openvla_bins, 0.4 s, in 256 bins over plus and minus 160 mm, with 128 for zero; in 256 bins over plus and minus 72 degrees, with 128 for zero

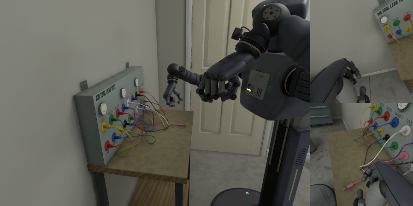R 128 15 1077, 47 88 8, -77 45 -44, 11, tips 17 29 106, 17 66 108, 6 43 74, -10 40 67, -21 39 59. L 164 1 494, 4 94 35, 99 -9 12, 11, tips 18 -28 106, 17 -66 108, 6 -43 74, -10 -40 66, -22 -39 59. Base. Camera 1369, -5 -94 -35

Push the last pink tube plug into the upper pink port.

127 157 119 113 77 119 29 128 128 128 128 128 128 128 128 128 128 128 128 128 128 128 128 128 128 128 128 128 29 128 128 128 128 128 128 128 128 128 128 128 128 128 128 128 128 128 128
